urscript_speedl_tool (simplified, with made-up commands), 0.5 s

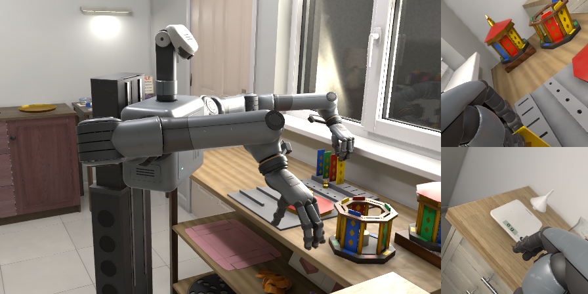R 175 439 909, 0 100 0, 66 0 -75, 96, tips 17 -13 122, 29 106 123, 6 107 125, -18 107 121. L 500 523 1757, 5 99 -9, -49 10 87, 0, tips 16 -39 123, 24 -54 125, 6 -54 124, -13 -40 65. Base. Camera 665, 1 27 96, 100 -2 0

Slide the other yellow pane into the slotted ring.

right: speedl(in_tool([0.000, 0.000, 0.000, 0.00, 0.00, 0.00]), a=5)
right: rq_move(0)
right: set_thumb([0.000, 0.000, 0.000])
right: set_index([0.000, 0.000, 0.000])
right: set_middle([0.000, 0.000, 0.000])
right: set_ring([0.000, 0.000, 0.000])
left: speedl(in_tool([0.000, 0.000, -0.068, 0.00, 0.00, 0.00]), a=5)
left: rq_move(254)
left: set_thumb([0.000, -0.002, -0.002])
left: set_index([0.000, 0.004, -0.003])
left: set_middle([0.000, 0.004, -0.001])
left: set_ring([0.000, 0.000, -0.009])
set_base([0.000, 0.000, 0.000])
